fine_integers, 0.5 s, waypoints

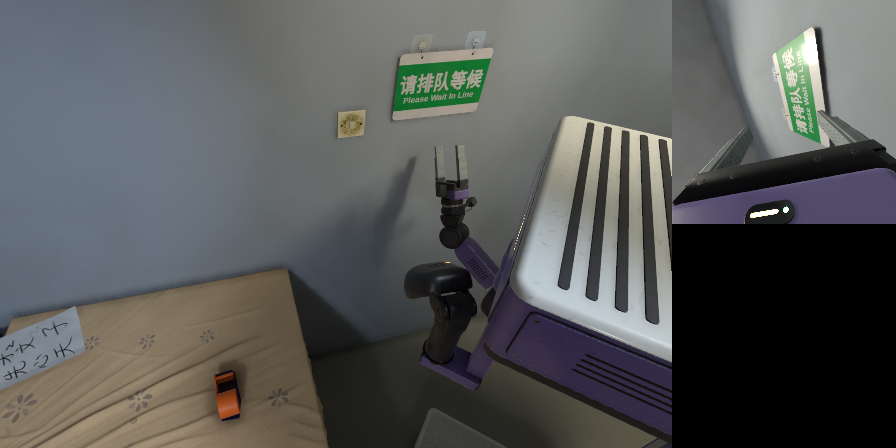R 612 -451 547, 38 -37 85, 60 -60 -53, 110. Camera 424 571 1143, 35 -65 -68, -87 -50 2
61221,-45136,54716,-2767,6519,-22795,11000

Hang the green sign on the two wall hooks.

done
